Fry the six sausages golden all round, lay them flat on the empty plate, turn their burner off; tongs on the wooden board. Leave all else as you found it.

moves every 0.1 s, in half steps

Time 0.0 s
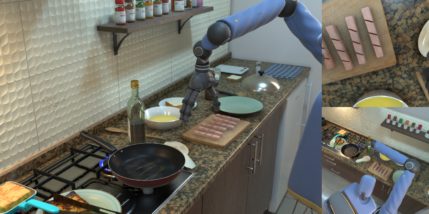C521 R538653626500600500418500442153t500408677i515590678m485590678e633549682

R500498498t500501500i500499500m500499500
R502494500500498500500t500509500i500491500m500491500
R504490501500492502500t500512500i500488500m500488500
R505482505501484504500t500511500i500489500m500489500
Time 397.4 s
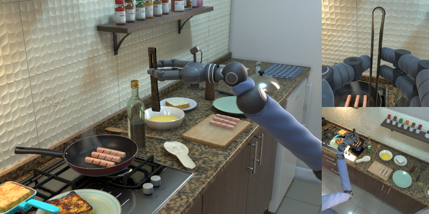C521 R492588557409505541541500591010t500483674i515514676m485516677e643674544

hold
hold
hold
hold
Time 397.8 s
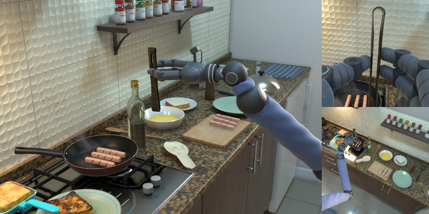C521 R492588557409505541541500591010t500483674i515514676m485516677e643674544

hold
hold
hold
hold
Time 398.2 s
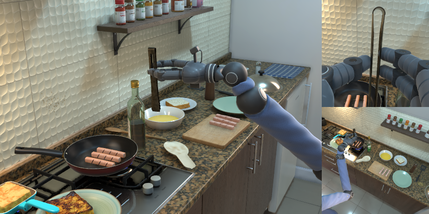C521 R492588557409505541541500591010t500483674i515514676m485516677e643674544

hold
hold
hold
hold
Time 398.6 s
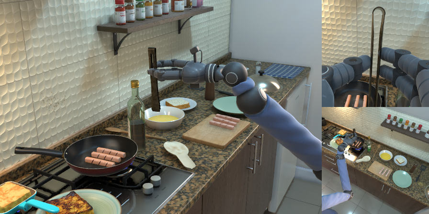C521 R492588557409505541541500591010t500483674i515514676m485516677e643674544

hold
hold
hold
hold
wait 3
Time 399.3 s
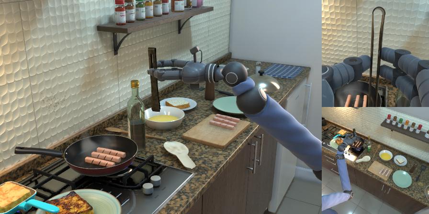C521 R492588557409505541541500591010t500483674i515514676m485516677e643674544

hold
hold
hold
hold
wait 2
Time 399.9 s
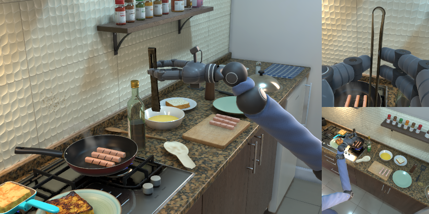C521 R492588557409505541541500591010t500483674i515514676m485516677e643674544

hold
hold
hold
hold
hold
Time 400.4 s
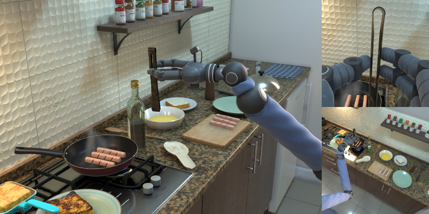C521 R492588557409505541541500591010t500483674i515514676m485516677e643674544

hold
hold
hold
hold
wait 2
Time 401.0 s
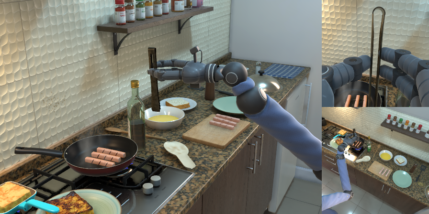C521 R492588557409505541541500591010t500483674i515514676m485516677e643674544

hold
hold
hold
hold
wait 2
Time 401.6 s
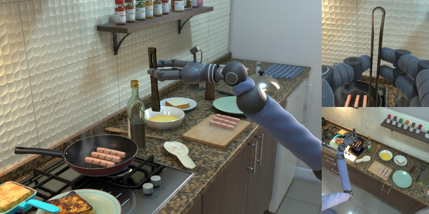C521 R492588557409505541541500591010t500483674i515514676m485516677e643674544

hold
hold
hold
hold
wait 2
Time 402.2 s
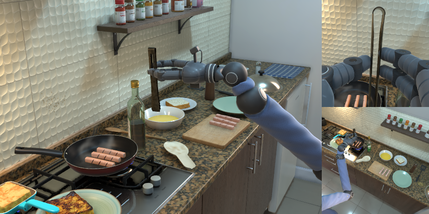C521 R492588557409505541541500591010t500483674i515514676m485516677e643674544

Ri500485494
hold
hold
hold
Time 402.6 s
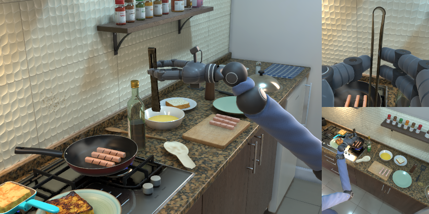C521 R492588557409505541541500591010t500483674i515514677m485516677e643674544

hold
hold
hold
hold
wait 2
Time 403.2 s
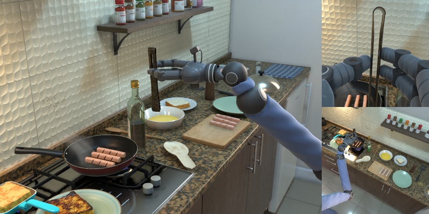C521 R492588557409505541541500591010t500483674i515514677m485516677e643674544

hold
hold
hold
hold
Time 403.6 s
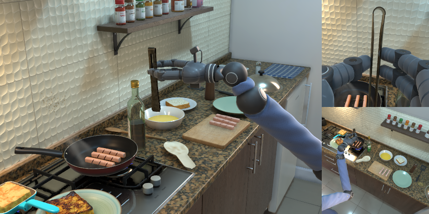C521 R492588557409505541541500591010t500483674i515514677m485516677e643674544

hold
hold
hold
hold
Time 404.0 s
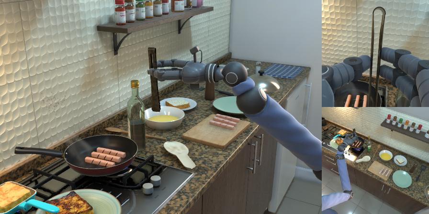C521 R492588557409505541541500591010t500483674i515514677m485516677e643674544

hold
hold
hold
hold
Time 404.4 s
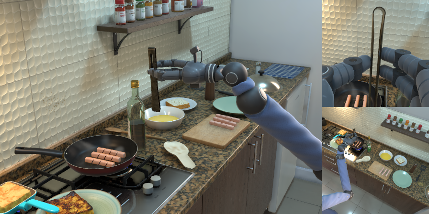C521 R492588557409505541541500591010t500483674i515514677m485516677e643674544

hold
hold
hold
hold
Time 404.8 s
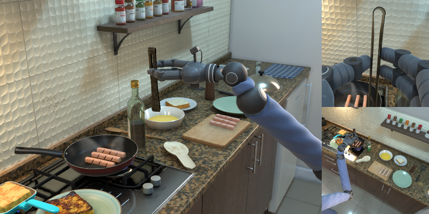C521 R492588557409505541541500591010t500483674i515514677m485516677e643674544

hold
hold
hold
hold
hold
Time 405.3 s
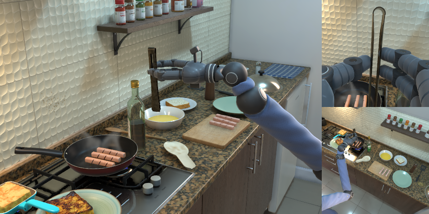C521 R492588557409505541541500591010t500483674i515514677m485516677e643674544

hold
hold
hold
hold
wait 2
